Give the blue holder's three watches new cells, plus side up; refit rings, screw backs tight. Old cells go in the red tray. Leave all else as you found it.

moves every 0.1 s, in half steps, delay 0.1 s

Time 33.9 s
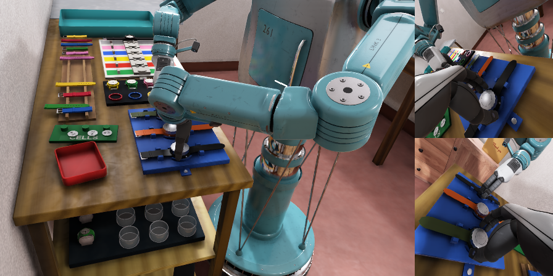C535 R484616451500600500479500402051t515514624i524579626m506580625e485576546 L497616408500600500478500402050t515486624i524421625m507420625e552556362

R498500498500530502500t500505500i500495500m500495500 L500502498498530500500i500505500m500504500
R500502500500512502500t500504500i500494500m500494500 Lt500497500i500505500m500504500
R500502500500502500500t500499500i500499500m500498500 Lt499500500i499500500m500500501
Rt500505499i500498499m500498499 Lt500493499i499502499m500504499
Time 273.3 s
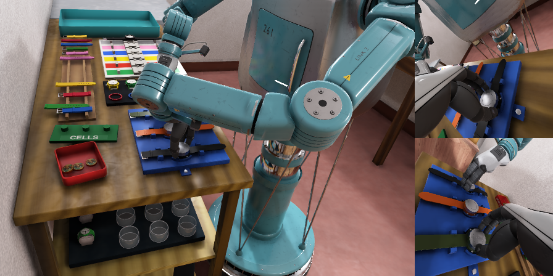C535 R482615450499600500465500406030t509527622i524570624m506572624e486577545 L497616408500600500465500406040t516482625i524426625m506426625e552565368

Rt505490502i500507501m500506501 Lt499505499i500494500m500494500
Rt507485503i499510501m500506501 Lt500505500
Rt508484503i499507501
Rt507486502
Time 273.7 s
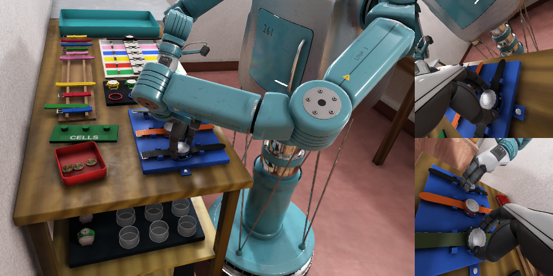C535 R483615451500600500465500406045t512519623i524579625m506579625e486577545 L497616408500600500465500406051t515486624i524420625m506420625e552565368

Rt505490501
Rt499501500
Rt497505500 L500500498500498500500
R498498500500492500500 L500498498500492500500
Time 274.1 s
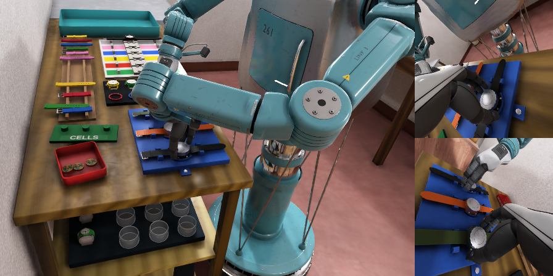C535 R483616451500600500465500406057t517509625i523581626m506580625e487578546 L497616408500600500465500406052t515487625i524420625m506420625e552565368

R498498500500480500500 L500498500500480500500
R500498500500452500500 L500498500500452500500
R500500500500424500500 L500500500500424500500
R500500500500410500500 L500500498502410500500e574516459
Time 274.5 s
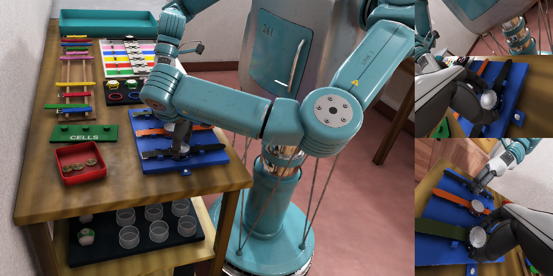C535 R483616451500600501489501401053t515513625i523581626m506580625e484575547 L497616408500600499489499401052t515487625i524420625m506420625e556566365

R500500500500408500500 L500500500502408500500
R500500498498406500500 L502500500502406500500
R500500498498410498500t500502500m500497500 L500500500502412500500t500496500i500503500m500502500
R500498500500436498500t500508500m500491500 L500500500502436500500t500490500i500508500m500508500
